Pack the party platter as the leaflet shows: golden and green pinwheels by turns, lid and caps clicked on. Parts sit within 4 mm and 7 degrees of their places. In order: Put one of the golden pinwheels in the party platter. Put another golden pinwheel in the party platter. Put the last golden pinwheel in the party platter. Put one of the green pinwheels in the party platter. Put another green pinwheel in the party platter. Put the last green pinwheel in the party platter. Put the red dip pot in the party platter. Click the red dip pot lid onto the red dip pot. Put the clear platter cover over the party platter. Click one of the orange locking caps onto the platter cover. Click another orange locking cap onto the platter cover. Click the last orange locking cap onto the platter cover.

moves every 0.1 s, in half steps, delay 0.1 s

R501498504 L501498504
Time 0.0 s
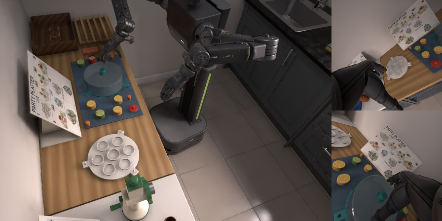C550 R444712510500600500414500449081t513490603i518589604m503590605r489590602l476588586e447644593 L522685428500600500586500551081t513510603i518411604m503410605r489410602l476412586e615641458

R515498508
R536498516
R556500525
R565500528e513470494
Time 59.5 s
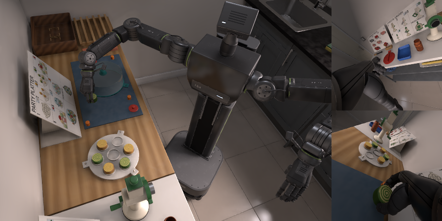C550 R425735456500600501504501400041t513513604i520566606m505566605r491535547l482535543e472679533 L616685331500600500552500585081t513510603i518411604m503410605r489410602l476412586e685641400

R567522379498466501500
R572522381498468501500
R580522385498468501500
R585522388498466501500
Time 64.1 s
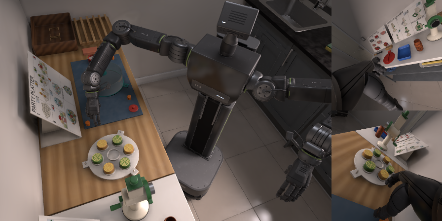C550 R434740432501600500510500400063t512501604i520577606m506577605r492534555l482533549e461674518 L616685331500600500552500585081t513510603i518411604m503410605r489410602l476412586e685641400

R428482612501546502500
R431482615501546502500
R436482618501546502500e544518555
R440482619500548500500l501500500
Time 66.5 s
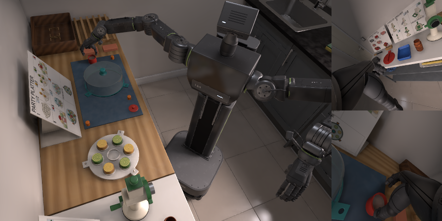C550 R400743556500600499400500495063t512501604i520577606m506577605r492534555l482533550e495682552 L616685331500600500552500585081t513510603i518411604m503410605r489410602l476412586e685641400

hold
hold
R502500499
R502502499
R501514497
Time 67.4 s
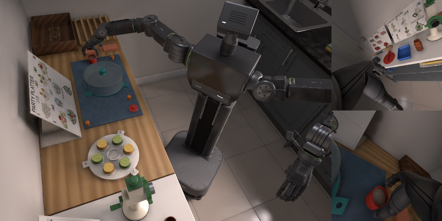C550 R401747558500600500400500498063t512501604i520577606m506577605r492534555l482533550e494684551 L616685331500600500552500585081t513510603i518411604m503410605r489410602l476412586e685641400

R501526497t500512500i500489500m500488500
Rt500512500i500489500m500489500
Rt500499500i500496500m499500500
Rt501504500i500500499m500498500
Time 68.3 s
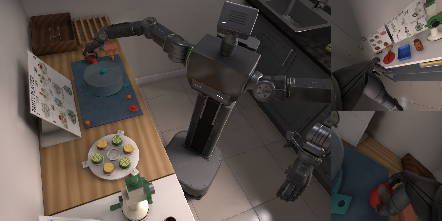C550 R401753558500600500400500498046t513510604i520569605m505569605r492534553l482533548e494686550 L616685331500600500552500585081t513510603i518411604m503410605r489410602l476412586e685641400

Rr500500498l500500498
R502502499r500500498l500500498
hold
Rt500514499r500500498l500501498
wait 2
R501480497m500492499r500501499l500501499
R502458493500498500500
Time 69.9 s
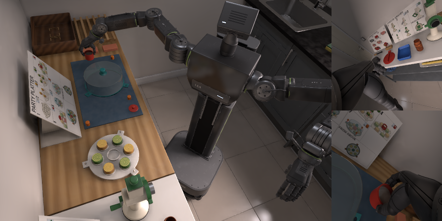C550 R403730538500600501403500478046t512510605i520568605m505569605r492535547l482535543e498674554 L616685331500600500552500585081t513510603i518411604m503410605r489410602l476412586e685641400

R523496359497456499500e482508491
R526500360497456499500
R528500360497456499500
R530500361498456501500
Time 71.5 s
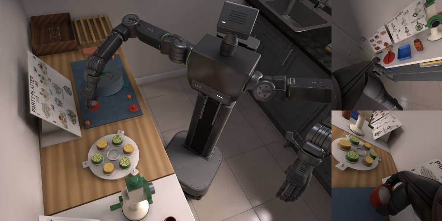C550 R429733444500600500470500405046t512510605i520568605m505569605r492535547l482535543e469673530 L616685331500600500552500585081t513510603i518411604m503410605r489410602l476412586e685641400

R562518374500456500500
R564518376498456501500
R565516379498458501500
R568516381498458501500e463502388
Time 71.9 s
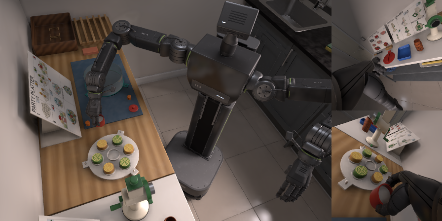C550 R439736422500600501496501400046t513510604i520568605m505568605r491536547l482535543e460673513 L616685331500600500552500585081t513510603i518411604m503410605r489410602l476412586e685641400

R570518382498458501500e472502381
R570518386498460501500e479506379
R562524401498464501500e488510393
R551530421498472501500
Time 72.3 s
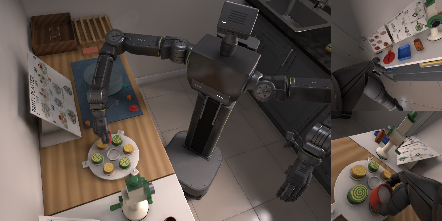C550 R451740401500600501521501402046t513510604i520568605m505568605r491536547l482535543e454674494 L616685331500600500552500585081t513510603i518411604m503410605r489410602l476412586e685640400

R536536447498480501500
R522534468498488501500
R510524486
Rt500515498i499493500m501492498
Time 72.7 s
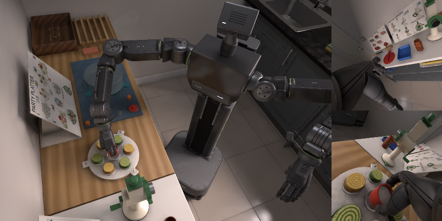C550 R458746390500600500535500406046t513510604i520568605m505568605r491536547l482535543e454677481 L616685331500600500552500585081t513510603i518411604m503410605r489410602l476412586e685641400

R503502501500500500500
hold
hold
hold
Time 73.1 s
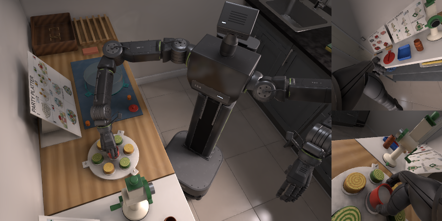C550 R459747389500600500536500407046t512510604i520568605m506568605r491536547l482535543e454678479 L616685331500600500552500585081t513510603i518411604m503410605r489410602l476412586e685641400

hold
R499498503
R499498504
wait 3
R501502502
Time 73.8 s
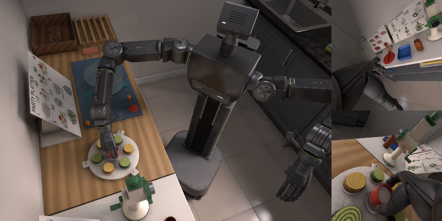C550 R459747389500600500536500407046t512510604i520568605m506568605r491536547l482535543e454678480 L616685331500600500552500585081t513510603i518411604m503410605r489410602l476412586e685641400

R499508503
R499514503
R499518503t500511499i499495500m500494499
R501518502t500504500i500498500m500498500
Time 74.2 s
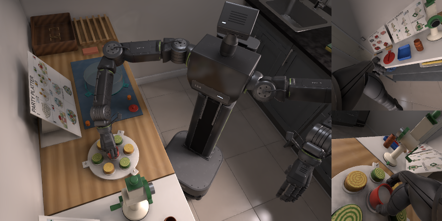C550 R459749390500600500536500407046t512510604i520568605m506569605r491536547l482535543e454678479 L616685331500600500552500585081t513510603i518411604m503410605r489410602l476412586e685641400

R501514504t500499500i500501500m500501500
R501508504t500499500i500501500m500501500
Rt500498500i500502500m500502500
R501500502t500498500i500503500m500502500
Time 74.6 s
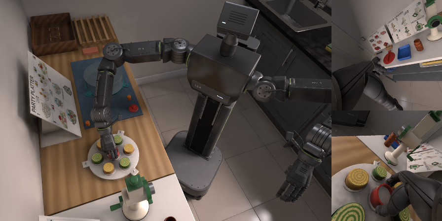C550 R458751390500600500536500407050t512508604i520570606m506570606r491536547l482535543e454680479 L616685331500600500552500585081t513510603i518411604m503410605r489410602l476412586e685641400

Rt500496500i500504500m500504500r500499501l500500501
Rr500499504l500499503
R501496502t500498500r500499503
R501480504r501498503l501499504
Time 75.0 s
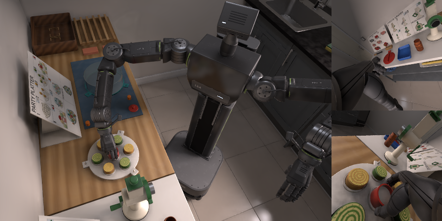C550 R458752390500600500536500407057t512504605i520574606m506574606r491535550l482534545e454680479 L616685331500600500552500585081t513510603i518411604m503410605r489410602l476412586e685641400

R502460508500498500500r500499504l500500503
R504446528500492500500
R508446552500486500500t501503500i500498500m500497500r500500503l500499503
R513458584500478500500t501508500i500492500m500492500l501499502
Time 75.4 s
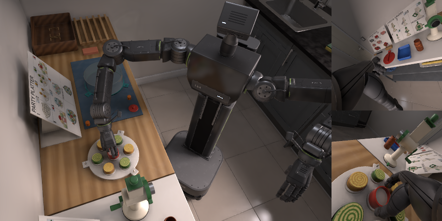C550 R459745392500600500538500408058t512504605i520574606m506574606r491534554l481534548e454678481 L616685331500600500552500585081t513510603i518411604m503410605r489410602l476412586e685641400

R517474610500472500500t500512500i500489500m500488500
R520488626500468500500t500511500i500489500m500489500
R524492631499466498500t500503500i500499500m500498500
R526494630501464497500t501507499i500497499m499496499r500501499l500500499
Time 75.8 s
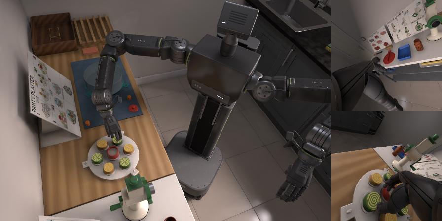C550 R461741410499600499552500415034t513516605i520562606m506562606r492533555l482533550e455676497 L616685331500600500552500585081t513510603i518411604m503410605r489410602l476412586e685641400

R529496629501464497500t500502500i500497500m500498500r500500501l500499500
R531500628502464499500t500502500i500497500m500497500r500500501l501500500
R534504630502464499500t500506499i500495499m500495499r500500499l500500499
R535510627502464499500t500501500i500499500m500499500r499500500l500501500
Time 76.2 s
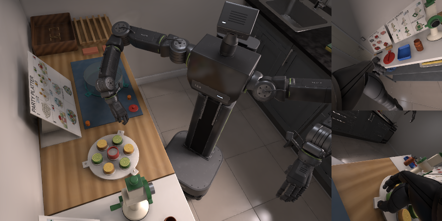C550 R466740432499600499569500428029t513519604i520560605m505560605r492534556l483533550e460674515 L616685331500600500552500585081t513510603i518411604m503410605r489410602l476412586e685641400

R538516624501466497500t500499500m500501500r499500500e547492578 Le499500498
R537520614501468497500r500500501l500500501e547496569
R538522601501472497500i500501500
R532522584502476499500
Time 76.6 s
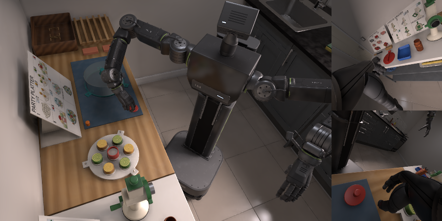C550 R472743453500600499582500442028t513519604i520559605m505559605r491534556l482533550e468672529 L616685331500600500552500585081t513510603i518411604m503410605r489410602l476412586e685641400

R526520565502480499500
R517514541
hold
hold
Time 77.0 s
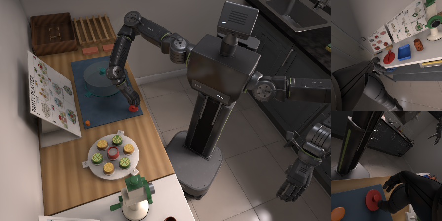C550 R476746463500600500587500451028t513519604i520560605m505560605r492534556l482533550e473671536 L616685331500600500552500585081t513510603i518411604m503410605r489410602l476412586e685641400

hold
hold
R501512502
R500526500
R500536500
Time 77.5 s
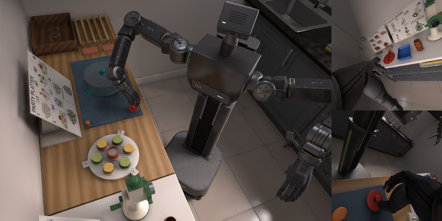C550 R476747464500600500587500452028t513519604i520560605m505560605r492534556l482533550e473671536 L616685331500600500552500585081t513510603i518411604m503410605r489410602l476412586e685641400

R500538500t500502500i500497500m500497500
R501532502t500505500i500495500m500495500
R501524502i500495500m500495500
Rt500504500i500495500m500495500
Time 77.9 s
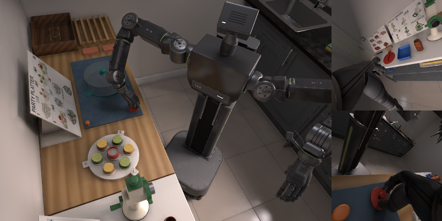C550 R476754463500600500587500451022t513522604i520556605m505556605r492534556l482533550e471672533 L616685331500600500552500585081t513510603i518411604m503410605r489410602l476412586e685641400

Rt500503500i500495500m500495500
Rt500503500i500495500m500495500
Rt500503500i500495500m500495500
Rt500499500m500497500
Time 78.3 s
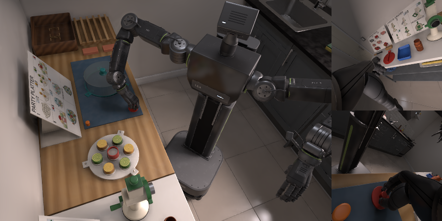C550 R475755463500600500587500451014t513525604i520551606m505551606r492534556l482533550e471672532 L616685331500600500552500585081t513510603i518411604m503410605r489410602l476412586e685641400

Rt500504499i499498499m500498499r500500499
Rt501510497i499497498m500497498r500500498l500500498
R500498500t501514496i499496498m499496497r500500497l501500498
R499480498l501500498
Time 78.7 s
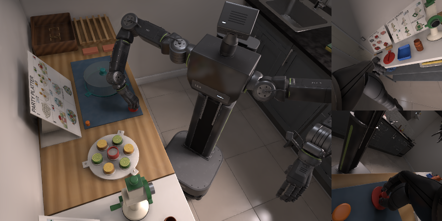C550 R475755463500600500587500451012t513526604i520550605m506549605r492534554l482533549e471672532 L616685331500600500552500585081t513510603i518411604m503410605r489410602l476412586e685641400

R497462490500502500500i499494498m500495498r500500498l501500498
R488450468500510500500r500500498
R478452442500518500500r500500498l500500498
R468460411500526500500
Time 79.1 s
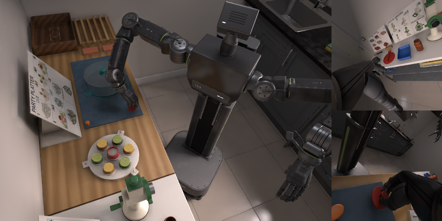C550 R474749460500600500586500449011t513526604i520550605m506550605r492534552l483533547e471672533 L616685331500600500552500585081t513510603i518411604m503410605r489410602l476412586e685641400

R462468390500530500500r500500498l500500498
R462472378498534501500
R463474373498534501500r500500498l500501498
R467474372498536501500
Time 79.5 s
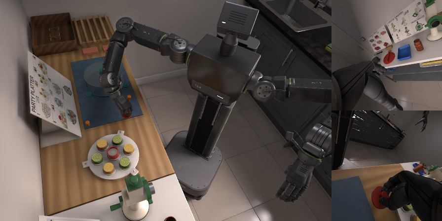C550 R468743441500600501575500434011t513526604i520550605m506550605r492533550l482533545e464673523 L616685331500600500552500585081t513510603i518411604m503410605r489410602l476412586e685641400

R471476371498536501500e457502409
R473478370498536501500r500501499l500501499
R474482370498536501500
R476490369499536503500
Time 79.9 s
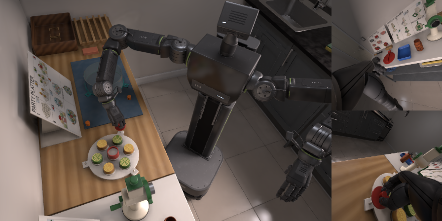C550 R463739419501600501560500420011t513526604i520550605m506550605r492534548l482534543e457674508 L616685331500600500552500585081t513510603i518411604m503410605r489410602l476412586e685641400

R479494372499534503500
R484500386497530503500r500501499
R487506404497526503500
R491516430499520503500e498504434
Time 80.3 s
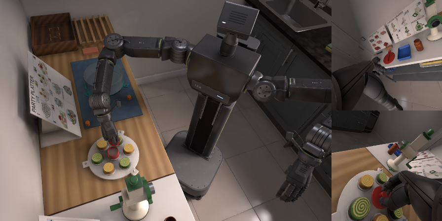C550 R459739397501600501543500410011t513526604i520550605m506550605r492535547l482535543e454675490 L616685331500600500552500585081t513510603i518411604m503410605r489410602l476412586e685641400

R494522454498514501500e500502454
R497518478
hold
R500502500
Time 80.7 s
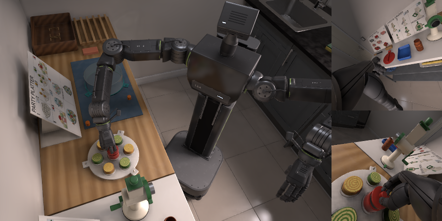C550 R459742389501600500536500407011t513526604i520550605m506550605r492535547l482535543e454676480 L616685331500600500552500585081t513510603i518411604m503410605r489410602l476412586e685641400

hold
hold
R501502502
R499506504
R499508504
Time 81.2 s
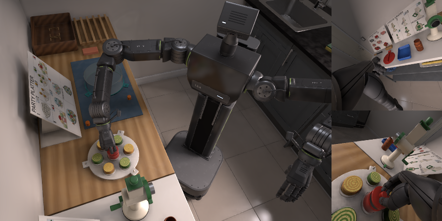C550 R458742389500600500536500407011t513526604i520550605m506550605r492535547l482535543e454676480 L616685331500600500552500585081t513510603i518411604m503410605r489410602l476412586e685641400

R500510506
R499510504
R499510503
hold
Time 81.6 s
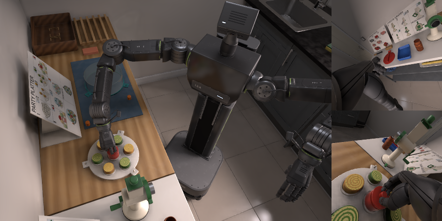C550 R458744389501600500536500407011t513526604i520550605m506550605r492535547l482535543e454676480 L616685331500600500552500585081t513510603i518411604m503410605r489410602l476412586e685641400

hold
hold
R503504503t501513496i499493498m499493497r499501500
R501510504t501515495
R501514502i498492497m499492496
